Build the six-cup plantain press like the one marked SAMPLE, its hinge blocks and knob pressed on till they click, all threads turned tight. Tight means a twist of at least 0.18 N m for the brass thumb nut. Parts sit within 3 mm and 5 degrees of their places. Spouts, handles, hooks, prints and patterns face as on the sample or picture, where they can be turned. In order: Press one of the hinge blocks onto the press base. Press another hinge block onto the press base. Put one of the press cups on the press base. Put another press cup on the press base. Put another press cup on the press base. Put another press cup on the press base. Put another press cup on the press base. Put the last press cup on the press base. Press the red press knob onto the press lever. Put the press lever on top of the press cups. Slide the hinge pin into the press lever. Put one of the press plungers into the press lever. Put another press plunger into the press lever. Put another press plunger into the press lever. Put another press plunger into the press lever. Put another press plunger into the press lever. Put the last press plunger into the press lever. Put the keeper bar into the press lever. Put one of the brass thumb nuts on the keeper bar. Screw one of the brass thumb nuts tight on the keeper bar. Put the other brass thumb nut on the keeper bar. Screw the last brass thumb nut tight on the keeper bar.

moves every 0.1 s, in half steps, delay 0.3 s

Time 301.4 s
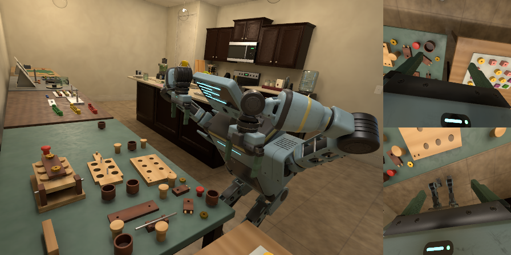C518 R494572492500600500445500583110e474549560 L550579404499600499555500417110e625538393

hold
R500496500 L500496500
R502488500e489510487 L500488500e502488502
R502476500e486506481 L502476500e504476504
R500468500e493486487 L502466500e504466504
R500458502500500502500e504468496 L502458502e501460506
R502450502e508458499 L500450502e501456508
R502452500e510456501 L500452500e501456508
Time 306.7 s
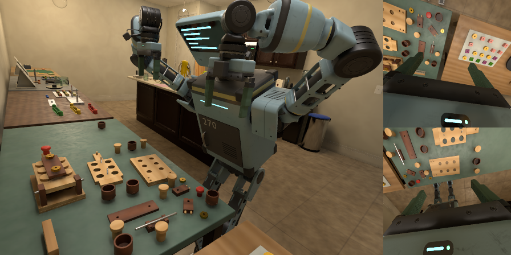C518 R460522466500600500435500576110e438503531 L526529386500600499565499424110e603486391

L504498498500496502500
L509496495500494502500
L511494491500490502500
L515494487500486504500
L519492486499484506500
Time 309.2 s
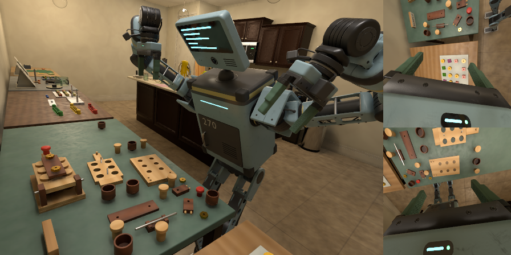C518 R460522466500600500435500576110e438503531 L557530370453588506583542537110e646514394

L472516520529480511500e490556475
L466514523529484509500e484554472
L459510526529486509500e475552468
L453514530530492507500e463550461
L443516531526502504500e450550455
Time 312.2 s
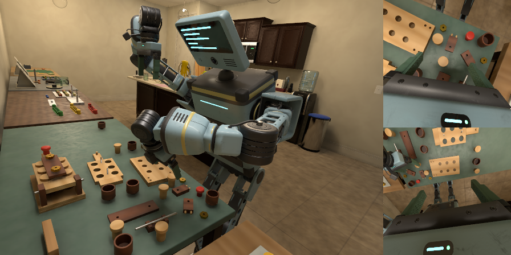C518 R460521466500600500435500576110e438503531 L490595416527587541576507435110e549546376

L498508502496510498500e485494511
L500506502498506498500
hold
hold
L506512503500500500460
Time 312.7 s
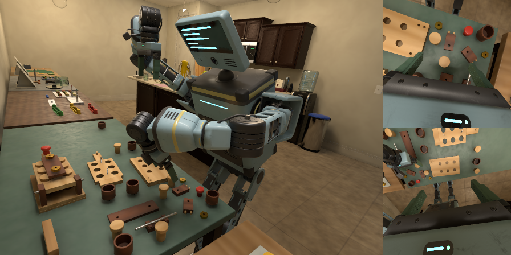C518 R460522466500600500435500576110e438503531 L488600418535588532566501425110e543544380

L512524505500500500460
L514530505500500500460
L514530505498498502460
L513532507498498500469
L513530507500500500500
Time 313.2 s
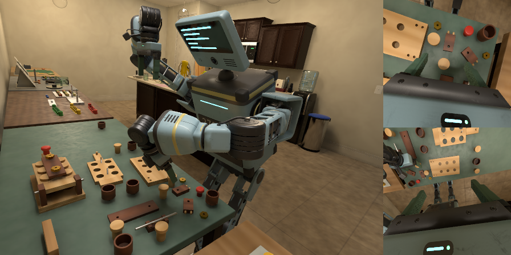C518 R460522466500600500435500576110e438503531 L490603419535588531565501424082e543546380

L514528505
L512522503
L506514503
hold
hold
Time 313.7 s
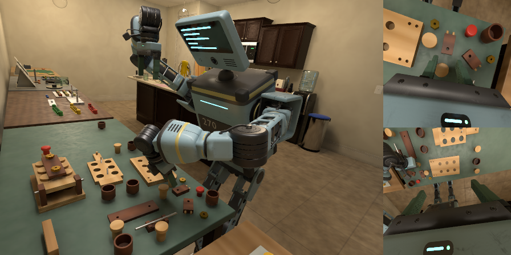C518 R460522466500600500435500576110e438503531 L494611420535589531566501425044e546550379

hold
L506512505500498500500
L511526511
L515532511
L513530511
L513530511e504510498
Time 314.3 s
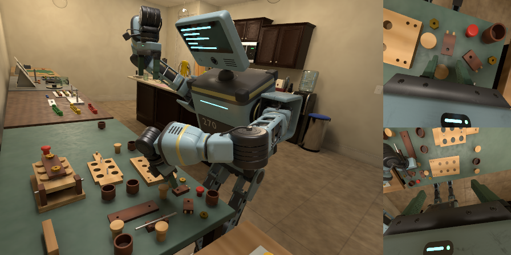C518 R460522466500600500435500576110e438503531 L494613421534589531566501425044e546551378

L511532511e504510500
L511528509500498500500e504512500
L509524509e504510498
L506514505
hold
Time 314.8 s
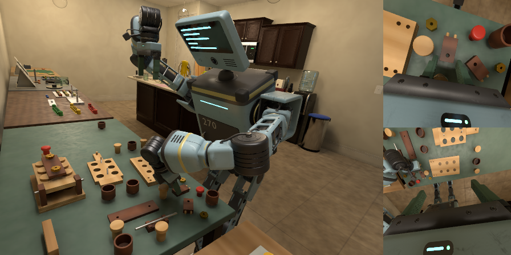C518 R460522466500600500435500576110e438503531 L498622424534589531566500425044e547555378

hold
L502500500500500500460
L502502500500500500460
L500502500500500500465
hold
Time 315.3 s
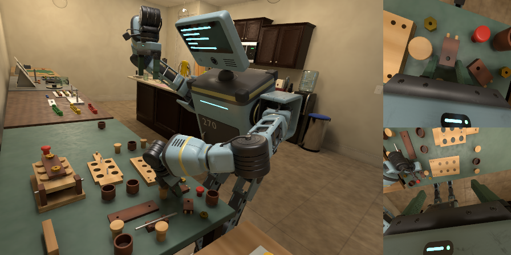C518 R460522466500600500435500576110e438503531 L499625425534589531567501426044e548557378

hold
hold
R493518513500502500500e496500524 L500480500
R485536529500504500500e492502549 L500456500
R478554546500506500500e492504572 L498440500
R473568556500508500500e485522579 L500434502
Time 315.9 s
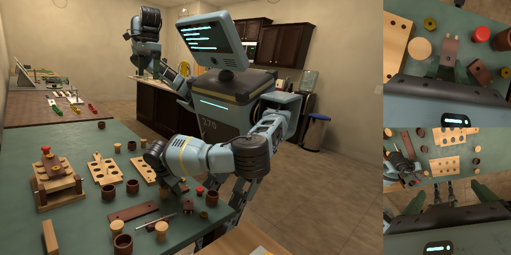C518 R460522466500600500435500576110e438503531 L499625425534589531567501426035e548557378

R471574560500510500500e481540579 L500432502500502502500
R468576561500510500500 L494434501495502506500
R468578561500510498500 L487450507487500515500
R468576561500510500500 L477462510480502524500
R470576562500508500500 L473478512475504532500
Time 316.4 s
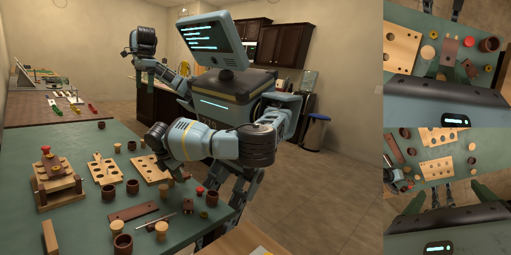C518 R452539480500600500441500580110e434508549 L499608426533590530566501425035e549548376

R470576562500508500500e505552575 L471488513473502534500
R468576561500510500500e514546573 L471494513473502534500
R468576561502510500500 L471494513473504536500
R468576561500510500500 L471492513473504536500
R470576562500510500500 L469492513473502536500
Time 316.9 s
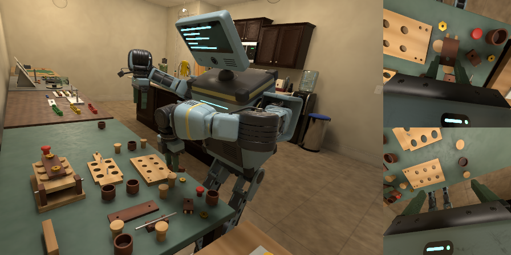C518 R444561497500600499448501585110e432523570 L492600428509599509565501424035e549538377

R471572558500508500500 L469490513473502536500
R473568554500508500500 L471490513473502536500
R478552540500506500500 L471488513473504536500e471474528
R486534527502504500500 L471488513475504536500
R493516513 L471486513475502536500
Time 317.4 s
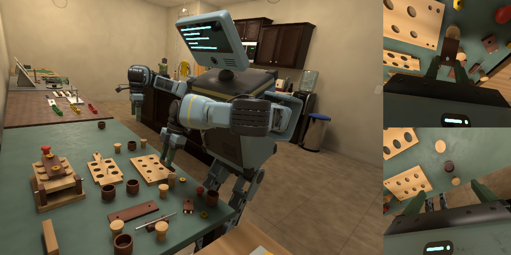C518 R435581513500600499456501590110e439537589 L484598432475595482562502422035e544531381

L471488513473502536500
L471484513473502536500
L472486516475502536500
L474494516475504534500
L477506514477504532500
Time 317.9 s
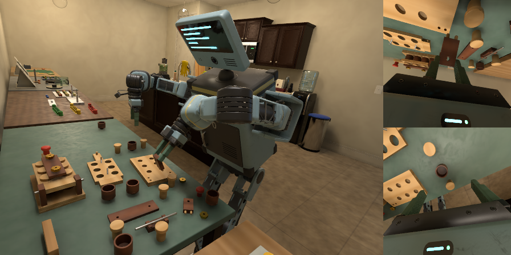C518 R432588519500600500458500591110e443541595 L477595436448577463560502420035e534527390

L483528511484502523500
L491550505491500511500
L496552502
L500542500
L502524500500500500500
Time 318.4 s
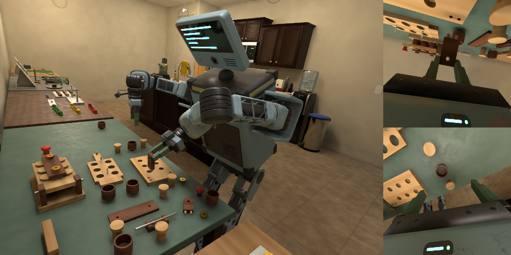C518 R432588519500600500458500591110e443541595 L470598439428548450558501418035e523531402

hold
L500502500
hold
hold
L498504500
L498506500
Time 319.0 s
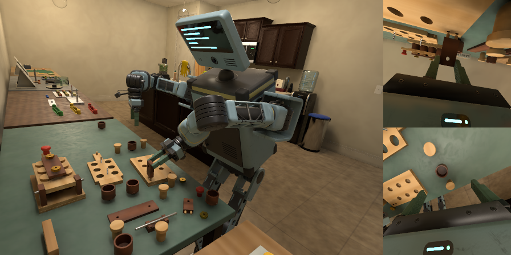C518 R432588518500600500458500591110e443541595 L470605439428547449558501418035e521537404

L498508500
L500510500
L500510500
L500508500
L500508500
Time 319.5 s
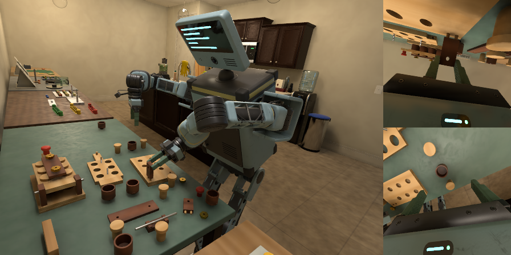C518 R432588518500600500458500591110e443541595 L469607439428547449558501418035e520538404

L500510500
L500510500
L500510500
R500502500 L500510500500500500500
L500510500
